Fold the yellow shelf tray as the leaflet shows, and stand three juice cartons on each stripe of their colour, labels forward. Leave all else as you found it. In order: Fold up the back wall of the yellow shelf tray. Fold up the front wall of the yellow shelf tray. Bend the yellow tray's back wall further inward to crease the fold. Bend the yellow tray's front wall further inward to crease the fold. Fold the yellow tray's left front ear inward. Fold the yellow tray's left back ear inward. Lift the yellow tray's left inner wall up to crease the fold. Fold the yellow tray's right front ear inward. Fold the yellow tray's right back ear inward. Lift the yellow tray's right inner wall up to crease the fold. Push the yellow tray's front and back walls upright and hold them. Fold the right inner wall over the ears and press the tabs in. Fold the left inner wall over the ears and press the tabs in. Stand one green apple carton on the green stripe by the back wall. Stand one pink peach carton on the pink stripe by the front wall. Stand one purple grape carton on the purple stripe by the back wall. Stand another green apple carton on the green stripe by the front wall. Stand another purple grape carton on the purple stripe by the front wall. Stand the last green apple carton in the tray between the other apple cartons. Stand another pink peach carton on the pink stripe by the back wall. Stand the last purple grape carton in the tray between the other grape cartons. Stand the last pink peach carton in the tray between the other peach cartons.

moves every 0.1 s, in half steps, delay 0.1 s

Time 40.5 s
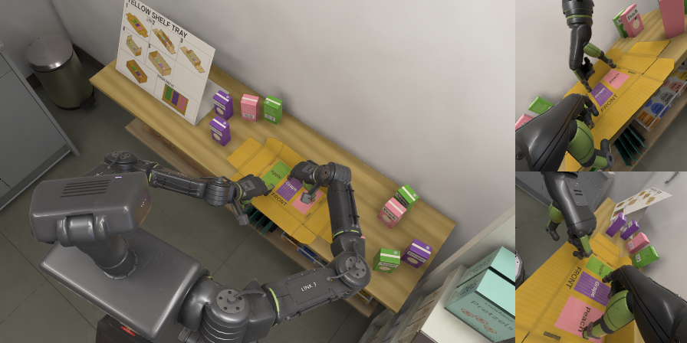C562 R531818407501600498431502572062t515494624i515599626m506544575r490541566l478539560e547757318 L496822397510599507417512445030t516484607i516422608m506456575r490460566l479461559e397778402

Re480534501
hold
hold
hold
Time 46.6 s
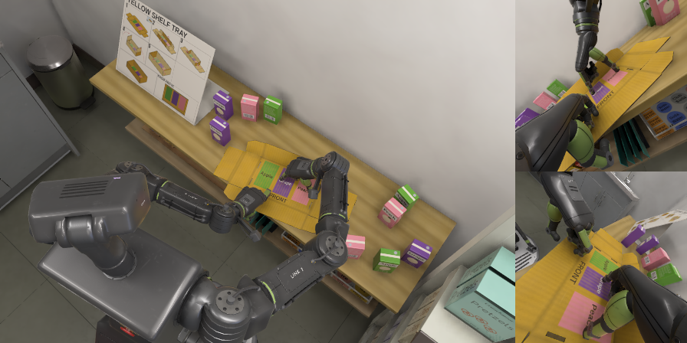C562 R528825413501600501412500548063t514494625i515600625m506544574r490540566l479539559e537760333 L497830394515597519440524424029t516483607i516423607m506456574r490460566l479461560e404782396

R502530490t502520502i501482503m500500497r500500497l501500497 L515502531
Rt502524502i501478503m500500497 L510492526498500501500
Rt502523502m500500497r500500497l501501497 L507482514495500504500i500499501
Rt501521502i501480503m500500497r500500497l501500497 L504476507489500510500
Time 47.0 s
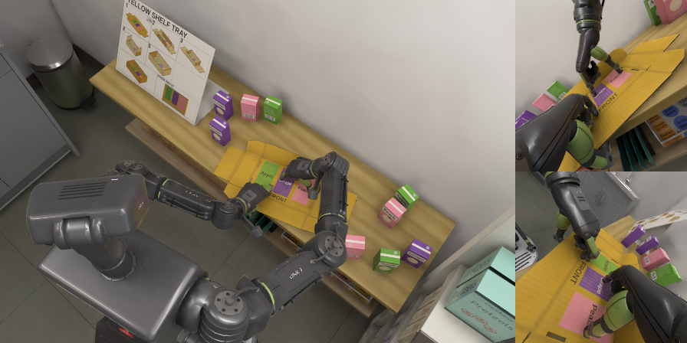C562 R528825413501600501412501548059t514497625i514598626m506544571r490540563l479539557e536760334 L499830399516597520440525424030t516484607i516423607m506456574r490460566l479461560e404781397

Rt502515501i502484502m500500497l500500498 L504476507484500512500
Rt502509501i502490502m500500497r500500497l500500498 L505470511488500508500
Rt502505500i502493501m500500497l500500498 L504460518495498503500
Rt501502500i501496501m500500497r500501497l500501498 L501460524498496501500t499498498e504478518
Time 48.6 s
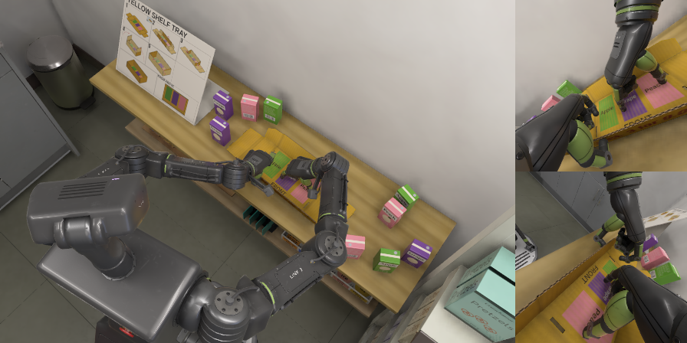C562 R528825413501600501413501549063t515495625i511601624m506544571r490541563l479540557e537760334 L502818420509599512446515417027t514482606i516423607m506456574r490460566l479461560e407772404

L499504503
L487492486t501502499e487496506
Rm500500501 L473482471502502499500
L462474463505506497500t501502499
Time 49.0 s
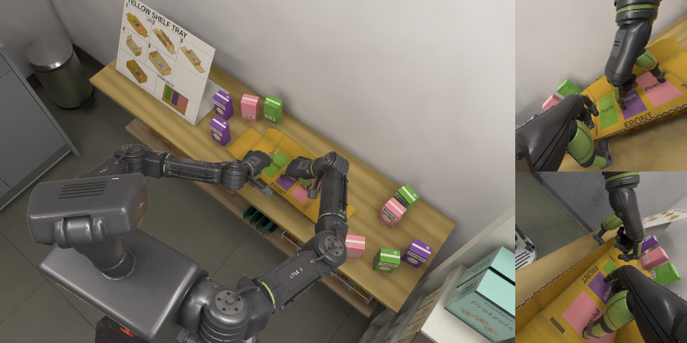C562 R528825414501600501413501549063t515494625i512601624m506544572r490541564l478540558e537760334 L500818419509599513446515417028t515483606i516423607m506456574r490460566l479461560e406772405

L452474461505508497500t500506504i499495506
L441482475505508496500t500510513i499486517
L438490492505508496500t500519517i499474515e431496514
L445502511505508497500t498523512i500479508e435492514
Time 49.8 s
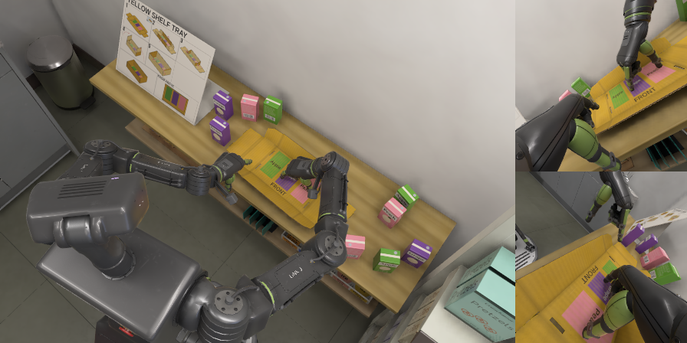C562 R528825413501600501413501549063t515494625i512600624m506544573r490541564l478540558e537760334 L482814416516597519439524424070t516512623i515396624m506456574r490460566l479461560e384771409

hold
hold
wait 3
L503500501
hold
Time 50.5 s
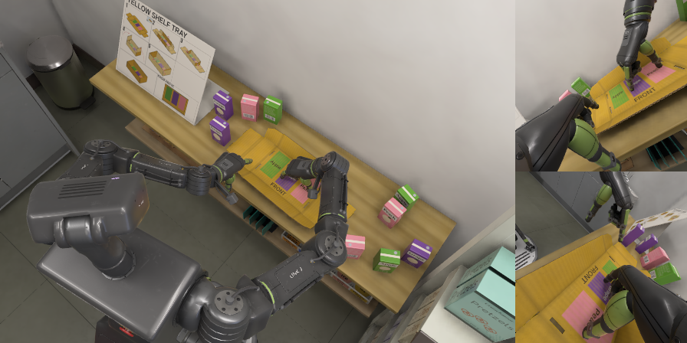C562 R528825413501600501413501549063t515494625i512600624m506544573r490541564l478540558e537760334 L482814416515597519439524424071t515512623i515394624m506456574r490460566l479461560e384771409

hold
L502498499
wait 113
R500528487t500501500i503498501l501500501 L503470501t500494502i500506502
R501524488496498502500t499500500i503499501r500500501 L511444508t500490503i500511503m500500499l500500499
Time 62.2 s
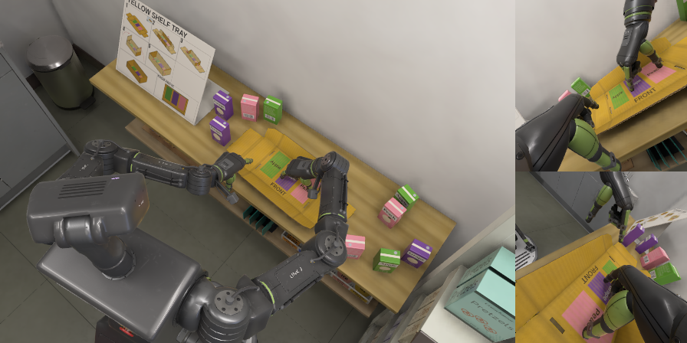C562 R528825413501600501413501549063t515494625i512600624m506544573r490541564l478540558e537760334 L482814416515597519439524424071t515512623i515395624m506456574r490460566l479461560e385771409

R500518491500498504500t500498500i504500501m500500501 L535452532497504504500t500495501i500505501m500501500l501500500
R501510493501498506500t500497500i503502501r500500501l500500501 L562474554492508506500t500491502i500509502m500500499r500500499l500500499e552464519
R505504496502500508500m500500501 L576492565491510509500t500483502i501516502m500500497r500500497l500500497e563462516
R504498498504500509500i501503499 L580500568493512508500t500502499i500497499m500500501r500500501l500500501e571466508
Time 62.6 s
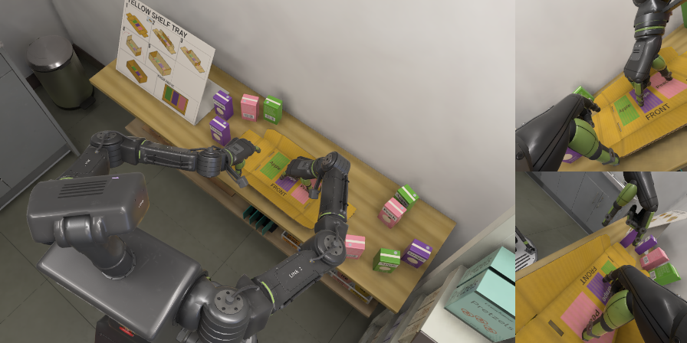C562 R528825413499600501413498549066t515492624i515601625m506544574r491541565l479539559e536760334 L491805425513598515435519426056t515502626i515405627m506457573r490460565l479461559e391766412

R501494497504500509500 L578502569492510506500l500500501
R499494498 L575502568492510506500m500500502r500500502
Ri500503499 L570504561492510506500
Rt499501500 L564504558495508507500
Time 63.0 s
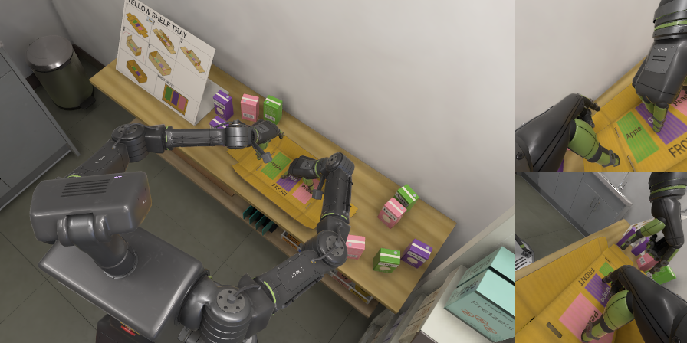C562 R528824414494600503413494549066t516490624i515599626m506544574r491541566l479539559e536761334 L509807440507600507428510431061t515505625i515401625m506457574r490460566l479461559e408758412

R498498496 L549516545495506504500
L529538528498504501500
L509548509500502500500
L488540490
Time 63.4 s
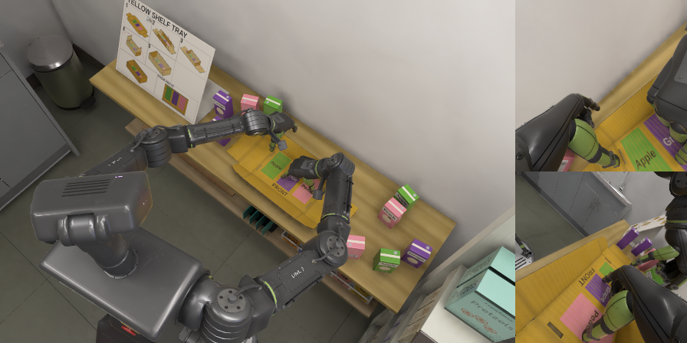C562 R529824414494600503413493549066t515491624i515599626m506544574r491541566l479539559e536761333 L519812448504600503425505434062t515505624i515401625m506457574r490460566l479461559e425754406

Rt500501500 L475522481499500503500
L467506483495496507500
L467494483492494511500
Rt500502500 L468492480488492512500e489490510
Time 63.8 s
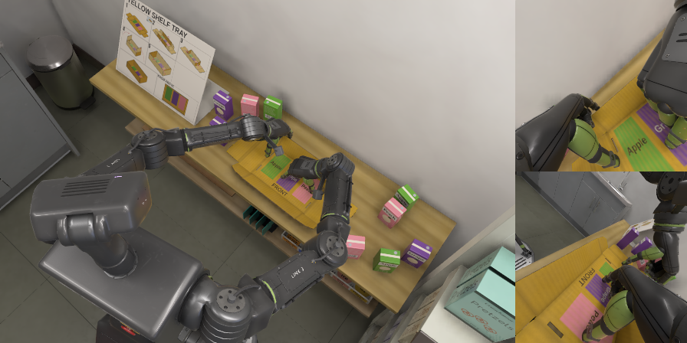C562 R528824414494600503413494549065t515491624i515599626m506544574r491541566l479539559e536761333 L514816445500600500426501432062t515505624i515400625m506457574r490460566l479461559e422757406

L468490480487492511500e490488512
Rt500503500 L468490480488492512500
Rt501504501 L469490482488494512500
L476492483489494510500
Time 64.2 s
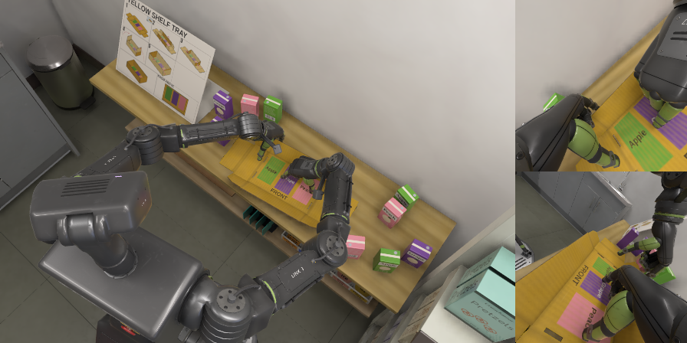C562 R528824414494600503413493549064t515492623i515599626m506544574r491541566l479539559e536760333 L508815441493599493430490429062t515506624i515400625m506457574r490460566l479461559e419756409

R494486496502500499500t500506503i499500500 L484494486492496506500
R491466495504500498500 L494498492
R480462485505500493500t499501501 L501502497
R457480472508500485500t499498499e536494447 L505504497
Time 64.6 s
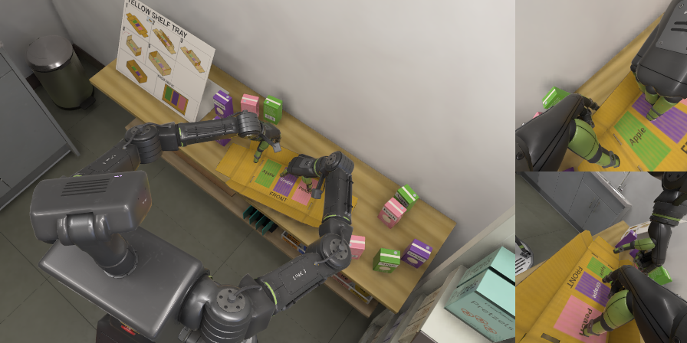C562 R528821414495600504413494549059t515497625i515599626m506544574r491541566l479539559e538760331 L504814438488598487433482428062t515506624i515400625m506457574r490460566l479461559e418755409

R440496460511502481500t500497499i501500500 L506502495
R438500459513502480500 L505502496
R441500466512500483500 L502502499
R457500476508498489500 L502502499
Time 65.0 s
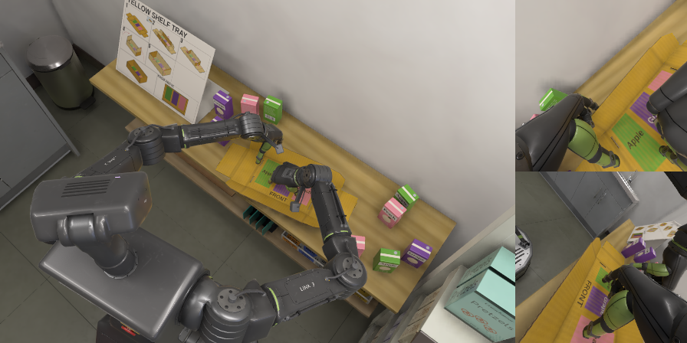C562 R516819406510599513413502550061t515495625i515599626m506544574r491541566l479539559e546759319 L506815438488598487433482428062t515506624i515400625m506457574r490460566l479461559e420756408

R479500488504500494500
L497498499
hold
hold
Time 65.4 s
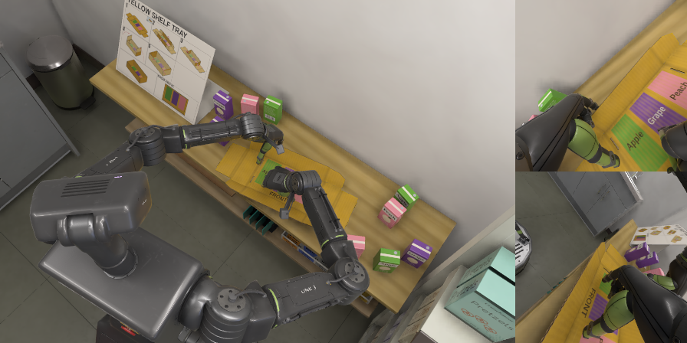C562 R512820404514598515413505550062t515495625i515599626m506544574r491541566l479539559e547759316 L507816438488598487433482428062t515506624i515400625m506457574r490460566l479461559e421756408

hold
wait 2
R496496500 L495498498
L492496497
hold
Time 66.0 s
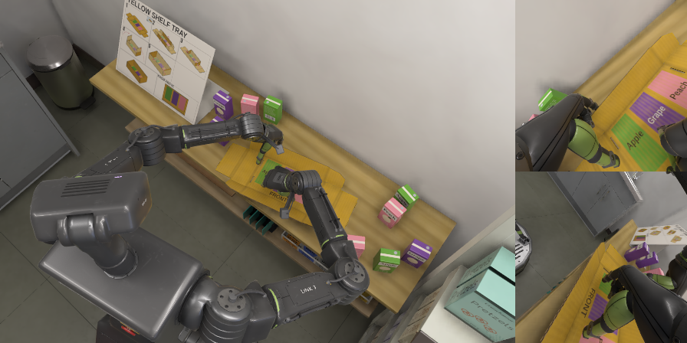C562 R512819404514598515413505550062t515495625i515599626m506544574r491541566l479539559e547759316 L506816437488598487433482428062t515506624i515400625m506457574r490460566l479461559e421756408

hold
hold
R497514504500504500500
R496530506500508500500
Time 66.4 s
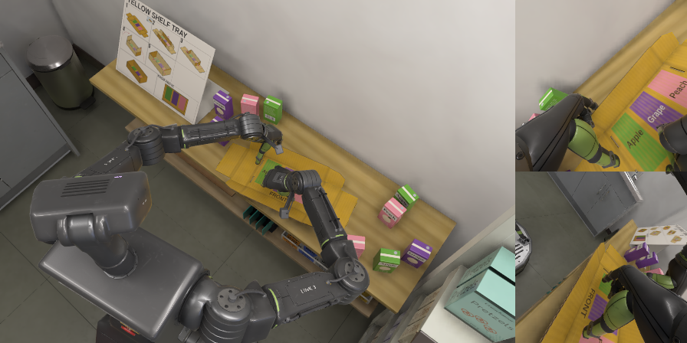C562 R512819404514598515413505550062t515495625i515599626m506544574r491541566l479539559e547759316 L506816437488598487433482428062t515506624i515400625m506457574r490460566l479461559e420756408

R496536502
R501534497
R504532494i500499500 L498492492498504501500
R505538491 L500488487497508504500i500501501
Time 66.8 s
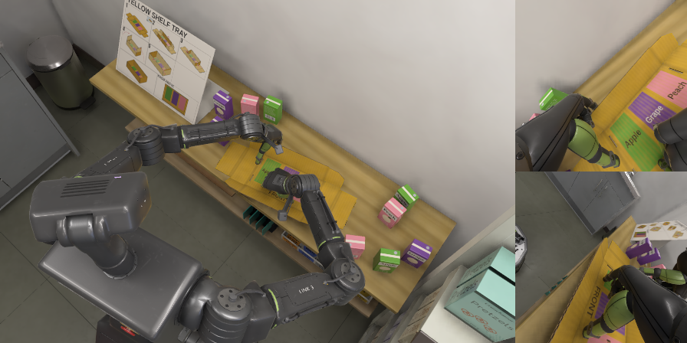C562 R512825405513598516415502553064t515495625i514603624m506544574r491541566l479539559e545762316 L506815437488598487433482428062t515506624i515400625m506457574r490460566l479461559e420756408

Rt500503501i501494502 L495482480494512505500
R505538493t501508501i502489503m500500498r500500498l500500498 L487480478493514508500i501503501
Rt501510501i502487503m500500497r500500497 L481482474494516505500
Rt501515502i502483504m500500497l501500497 L479488470496518502500
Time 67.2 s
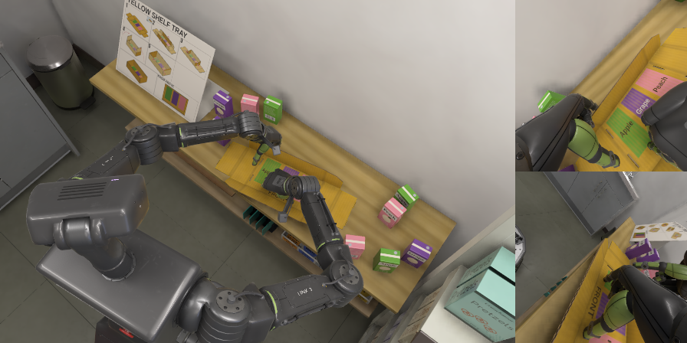C562 R512825405512598517415501553064t514494624i513602625m506544573r491541565l479540558e545763316 L503811432482597484427476435062t515505624i514399625m506457574r490460566l479461559e420754409

Rt501521503i503477504m500500497r499500497 L476498469501518497500i501503501
Rt501518503i502481504m500500497r499500497l501501498 L477504471505516496500i501505501
Rt501519502i502480503m500500497l500500498 L480510472504512494500i502507502
Rt502523502i503476504m500500497r500500497l500500498 L485516474503508492500i502509502e465512506
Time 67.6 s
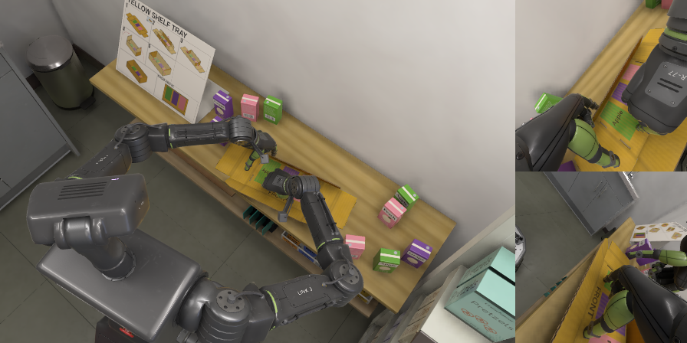C562 R512825405512598517415502552063t514495625i513601625m506544569r490541561l479540556e545763316 L498811426483598489420479444064t515505624i514396624m506457574r490460566l479461559e412757412

Rt502526501i503473503m500500497l500500498 L488518479503504492500
Rt502524502m500500497r500501497l500501498 L490514485504502494500i502510503
Rt502522501i503475503m500500497l500501498 L495512489i502510503
Rt503517501i503479503r500501498l500501498 L501504497500500500500i502511503
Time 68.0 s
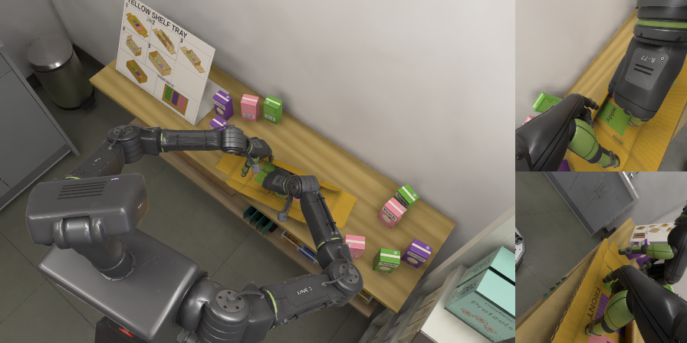C562 R511825405512598517415502552057t512500625i513599625m506544565r490541558l478541553e545763316 L496814423488599492418485445064t515505624i514397624m506457574r490460566l479461559e405759413

Rt503511501i502484503m500501498r500501498 L511490513500496500500i502512503
Rt503505501i502488502r500501499l500501499 L519478526500488500500
Rt503502501i502491502r500502499 L526478536503482496500
R508540489t503499500i502493501r500501500 L530482539507476492500
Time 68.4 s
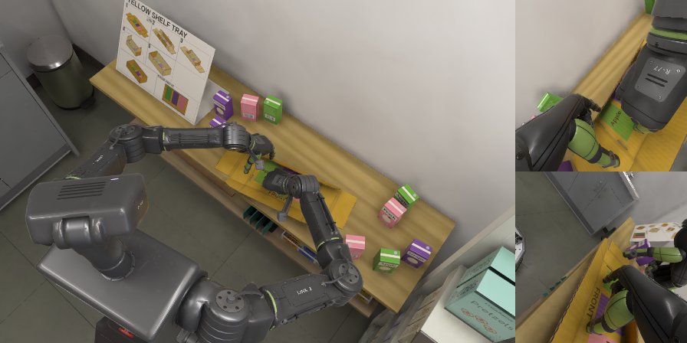C562 R511825405513598517415502553054t512502626i513599626m506545563r490542556l478542551e545763316 L499811426489599492421486440060t515505624i516404626m506457574r490460566l479461559e407758412

Rt503498500i502495501m500500502r500500501l501499501 L526476530511474486500
R508538489t503497500i502496501m500499503r500499502 L515468508516474483500i500501500
R506522490t503495500i502497501m500499504l501498502 L490474465519480484500i500496499
R508504494t503494499i502499501m500500506r500499506l501499505 L469490422517486485500i499493498e460528500
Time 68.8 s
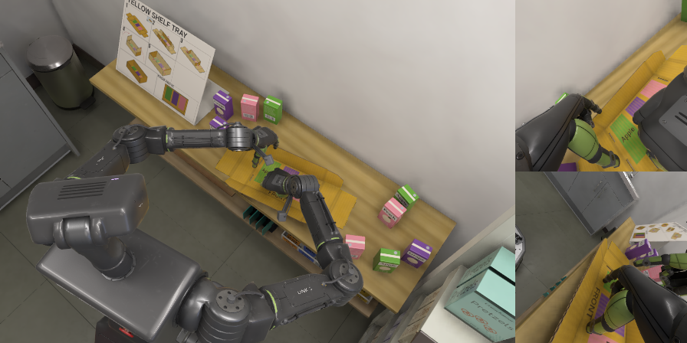C562 R511825405513598517415502553054t512503626i513599625m506544565r490542557l479541552e545763316 L503805429500600500433501426058t515506624i516408627m506457574r490460566l479461559e410758412

R511482504493502499500t503493499i502499501m500500506r500499505l500499504 L458506405518482487500e466538490
R518462518489502501500i502497501m500500506l500499503 L457518403522478485500i499496499e482548477
R535464539485500505500m500499504r500500502l500500502 L464532417522478485500
R551482551480500510500r500500502l500500502 L476544436519480489500
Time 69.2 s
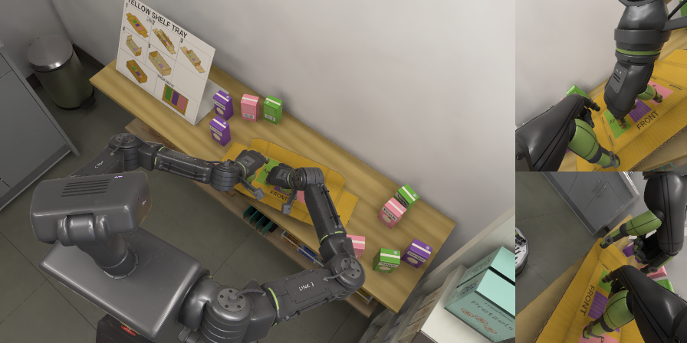C562 R515821408512599511415504553062t515494625i515599626m506544572r490541562l479539557e545761319 L495808411511598516445519419062t515506624i515401625m506457574r490460566l479461559e403766410

R551494549481502511500 L489544463514484491500
R538496537485502510500r500500502l500500502 L499538485509490496500
R520496519 L500524496
R504496505498500501500
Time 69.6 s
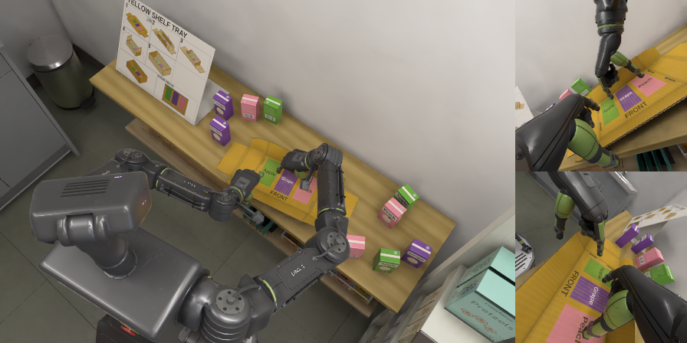C562 R525819417503600498415504553062t515494625i515599626m506543574r490541565l478539559e537758334 L494817405514596526455529416062t515506624i515401625m506457574r490460566l479461559e404775402

Rr500499501 L497500499500500500500
hold
hold
hold
hold
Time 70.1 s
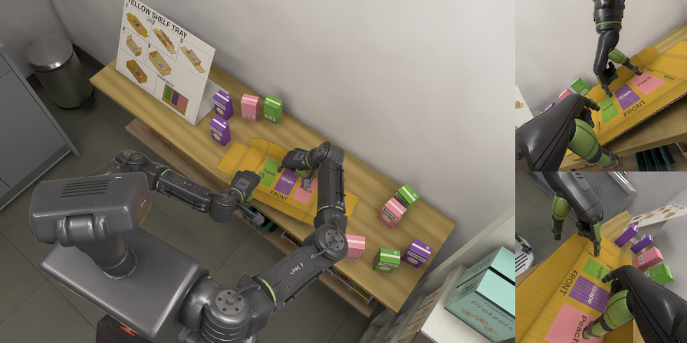C562 R525819417503600498415504553062t515494625i515599626m506543574r490540566l478539560e536757336 L494817405514596526455529416062t515506624i515401625m506457574r490460566l479461559e404776402

R499498498
L499498498
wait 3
R500508500 L504500503500496500500
R501518502 L509504505500492500500
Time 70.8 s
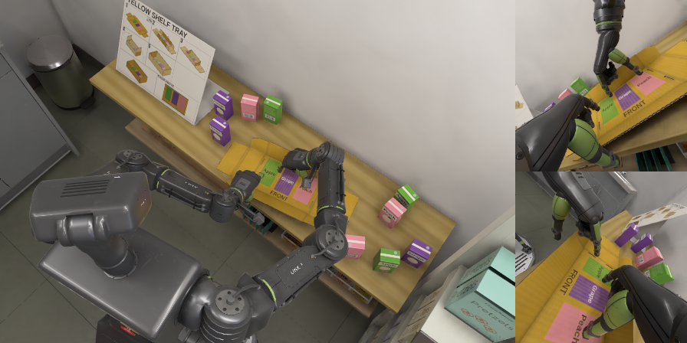C562 R525819417503600498415504553062t515494625i515599626m506543574r490540566l478539560e536757336 L494817405514596526455529416062t515506624i515401625m506457574r490460566l479461559e405776402

R501526502 L506502504
R500528500
R500524496
R497520490499498498500
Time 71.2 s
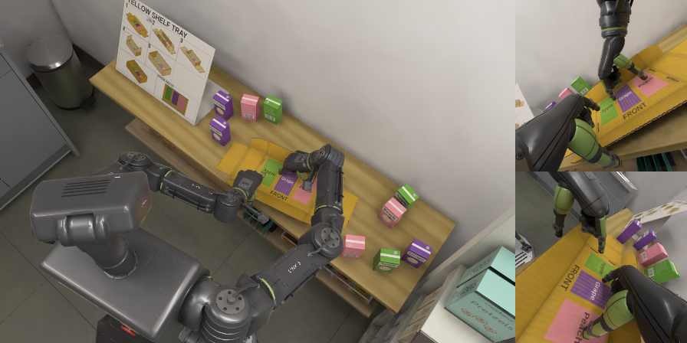C562 R526824418503600498415504553062t515494625i515600625m506543574r490540566l478539560e534759338 L495818406513596526458529414062t515506624i515401625m506457574r490460566l479461559e407776401

R497526486
R497530486496496497500
R497534484496496495500i502495502
R497536484495496494500i503494502
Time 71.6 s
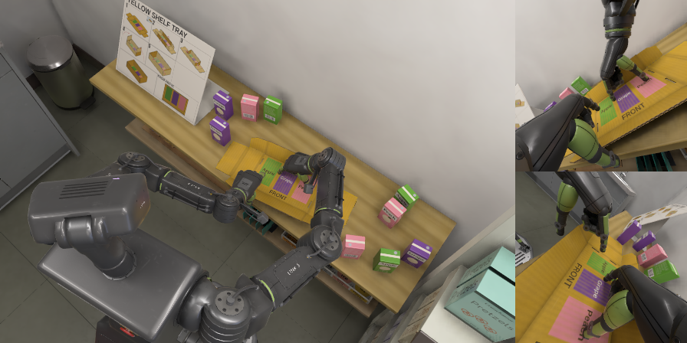C562 R526825417501600500415501552064t515494625i513603624m506543574r490540566l478539560e533760337 L495818405513596526458529414062t515506624i515401625m506457574r490460566l479461559e407776401

R498538483
Rt500506501i503489503m500500499r500500499l501500499
Rt501514502i504482504m500500497r500500497l501500497
Rt501518503i504478504
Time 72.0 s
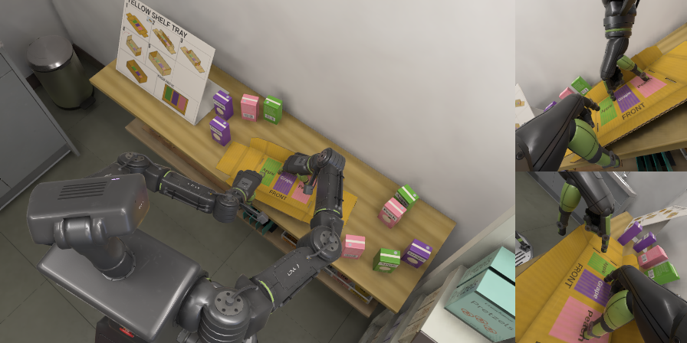C562 R526825417502600501414501551064t514494625i511603624m506543573r490540566l479539559e534760337 L495818405513596526458529414062t515506624i515400625m506457574r490460566l479461559e407776401

Rt501517503i504480504m500500497r500500497
Rt501515503i504481504m500500497r500500497l500500498
Rt501515502i504480504m500500497l500500498
Rt501517502i504478504m500500497r500500497l500501498
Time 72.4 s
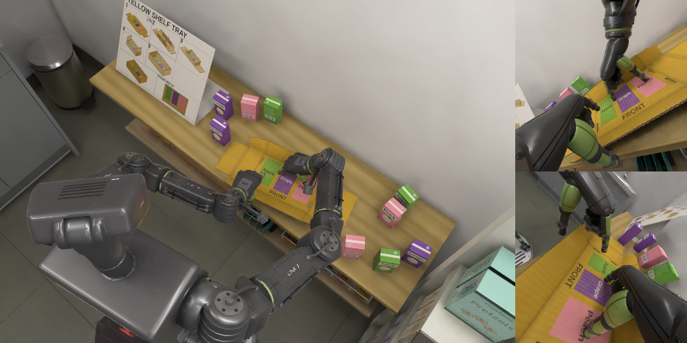C562 R526825417502600501414501551063t514495625i511602624m506543569r491540562l479540556e534760337 L495818405513596526458529414062t515506624i515400625m506457574r490460566l479461559e407776401

Rt501520502i504475504m500500497r500500497l501501498
R499538485m500500497l500501498
Rt501519502i504476504m500500497r500501498l500501498 L503500501
Rt501518502i504478504l500500498 L504502503
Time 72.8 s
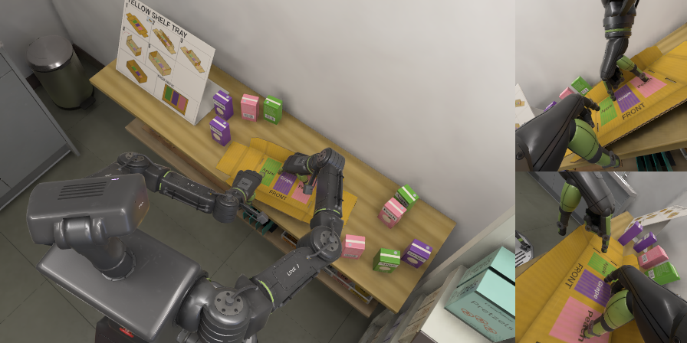C562 R526825417502600501414502551062t514496625i511602624m506543565r491540559l479541553e534760337 L495818405513596526458529414062t515506624i515401625m506457574r490460566l479461559e407776401

Rt501517502m500501498r499501498l500501498
Rt501516502i504479504r499501499
Rt501515502i504480504m500501499
Rt501514502i504481504r500502499
L502496513502502499500
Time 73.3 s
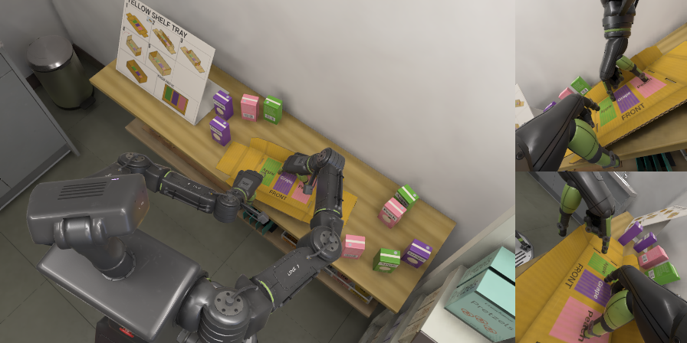C562 R526825417502600501414502551063t514495625i511602624m506544563r490541557l478542551e534760337 L495818406513596526458529414062t515506624i515401625m506457574r490460566l479461559e407776401

L506488530505504497500e493484517
Rt501513502i504482504 L508480539505504497500e494478521
L511474532
L513472531498500501500
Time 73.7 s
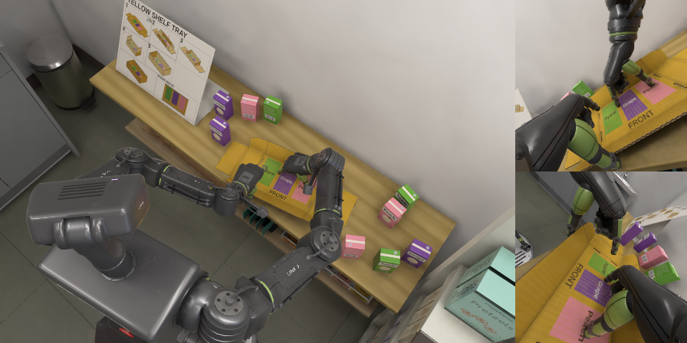C562 R526825417502600501414502551063t514496625i511602624m506545563r490543556l478542551e534760337 L497815411515595529456532416066t517509624i515401625m506457574r490460566l479461559e406774403

Rt502515502i505480504 L516476537496500502500t498496501
L518482540495500503500t497495501
L519486540495500503500t497494501
L519492540495500503500t496493502
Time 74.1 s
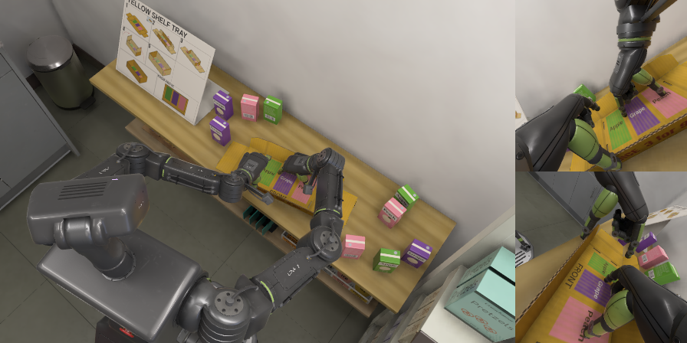C562 R526825417502600501414502551063t514495625i511602624m506545563r490543556l478542551e534760337 L500811418513596526456529415067t517510623i515401625m506457574r490460566l479461559e408770405

L518496540t496491502e511482508
L516502537t496488502
L513506531500500500500t496486503
L510508526t496486503
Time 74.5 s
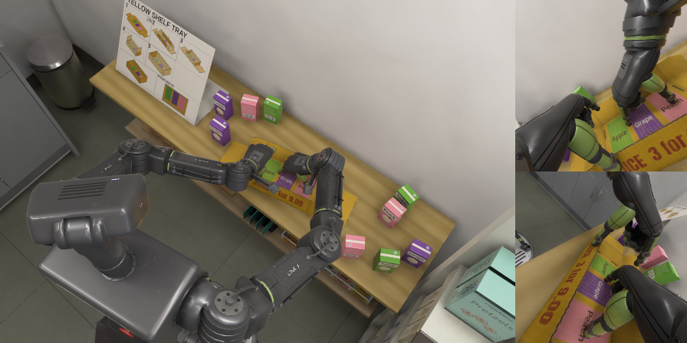C562 R526825417502600501414502551063t514495625i511602624m506545563r490543556l478542551e534760337 L504811425512596524455527415068t516511623i515401625m506457574r490460566l479461559e410767406

L509510522t497486503
L504508518t497486502
Lt497486502
L496494495500504500500
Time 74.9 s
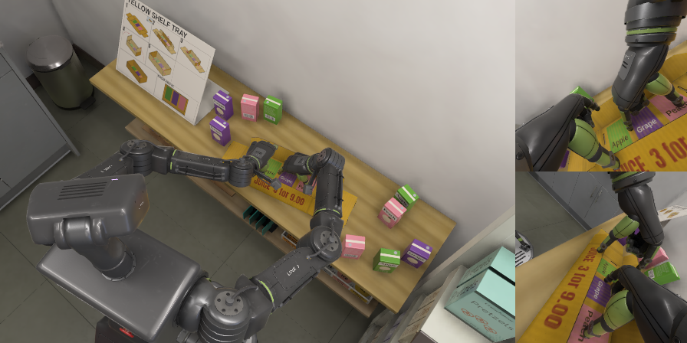C562 R526825417502600501414502551063t514495625i511602624m506545563r490543556l478542551e534760337 L506813428513596523455526414065t514508624i515401625m506457574r490460566l479461559e412767406

L489482477498508501500t498486502
L482484458496512502500
L475494445498514501500t500493501e474504506
L458504451501516502500t500505500i500494499e454504511
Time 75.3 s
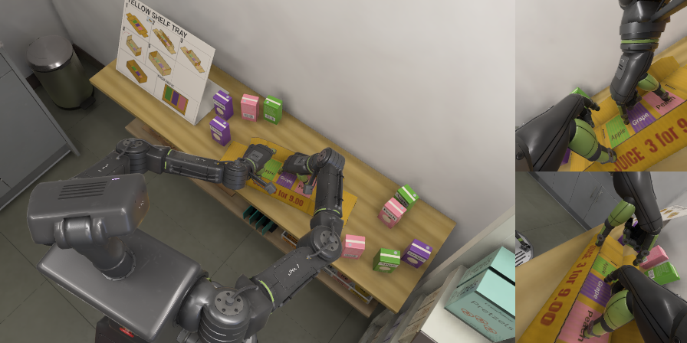C562 R526825417502600501414502551063t514495625i511602624m506545563r490543556l478542551e534760337 L503810421514597521450525417054t513497626i515401625m506457574r490460566l479461559e409767407

L432510475499522503500t501510499e421500521
L418514505498522501500t501512498e400494524
L419518526498518501500t502509498e401488520
L442516528500512500500t502507498i500499500e426490512
